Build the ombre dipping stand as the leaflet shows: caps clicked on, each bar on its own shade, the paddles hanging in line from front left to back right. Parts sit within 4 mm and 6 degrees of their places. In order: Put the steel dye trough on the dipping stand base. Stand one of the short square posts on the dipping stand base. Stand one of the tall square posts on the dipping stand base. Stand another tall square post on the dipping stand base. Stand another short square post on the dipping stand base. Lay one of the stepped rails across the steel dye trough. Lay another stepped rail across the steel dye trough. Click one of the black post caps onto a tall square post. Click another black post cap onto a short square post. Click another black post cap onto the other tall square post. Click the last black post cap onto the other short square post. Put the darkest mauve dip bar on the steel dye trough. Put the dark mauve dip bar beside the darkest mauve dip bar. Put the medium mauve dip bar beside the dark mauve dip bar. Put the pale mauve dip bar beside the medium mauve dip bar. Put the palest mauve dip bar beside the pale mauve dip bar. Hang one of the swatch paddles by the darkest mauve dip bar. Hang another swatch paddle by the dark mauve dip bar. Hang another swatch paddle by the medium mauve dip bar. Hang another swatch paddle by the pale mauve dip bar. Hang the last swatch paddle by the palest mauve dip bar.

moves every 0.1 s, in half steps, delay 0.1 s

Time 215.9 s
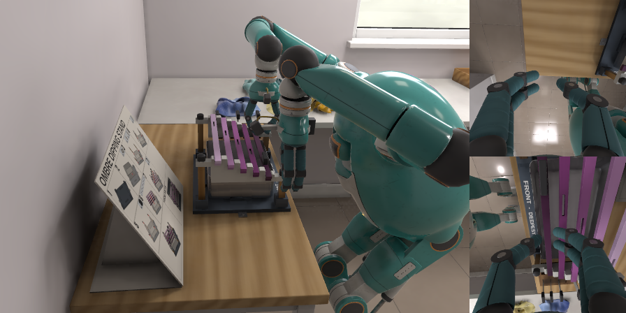C527 R523618534496600498400496494017t500482646i512516647m488516647e524562606 L530605433500600500492500600027t500523646i512478647m488479646e589574395

R492508601e535518599
R492506601e545516597
R491506603501500498500e552518591
R491506603
R491508603
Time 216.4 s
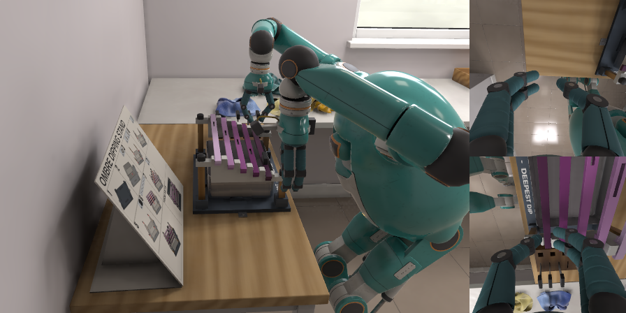C527 R520620562497600498400497494017t500482646i512516647m488516647e535566633 L530605432500600500492500600027t500523646i512478647m488479646e589574395

R493508602501500498500
R493506602
R492506601
R492506601
R492508597
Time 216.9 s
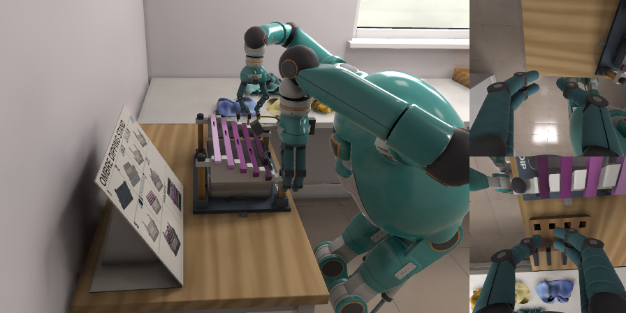C527 R518622590498600498400497494017t500482646i512516647m488516647e555573654 L530605432500600500492500600027t500523646i512478647m488479646e589574395

R493510586501500498500
R494514560
R495516536
R498510517
hold
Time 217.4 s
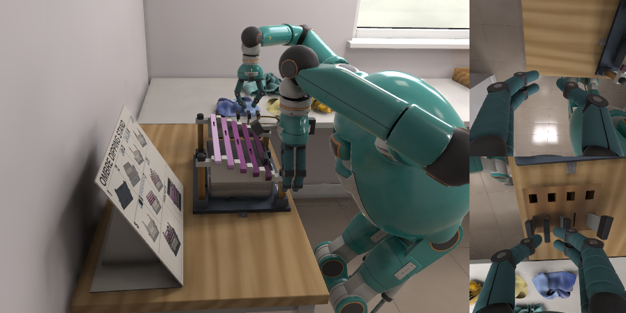C527 R516625608498600498400498494017t500482646i512516647m488516647e569576661 L530605432500600500492500600027t500523646i512478647m488479646e589574395

hold
R501516498500498500500
R502532496
R503538499
R503532499
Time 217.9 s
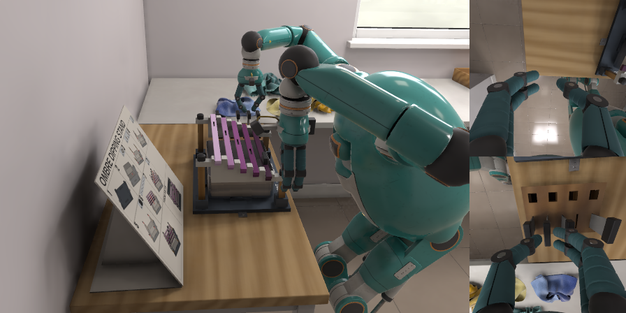C527 R517630608498600498400498493017t500482646i512516647m488516647e570577662 L530605432500600500492500600027t500523646i512478647m488479646e589574395

R500520500
hold
R500500500
Rt500505500i500496500m500495500
Ri500495500m500494500
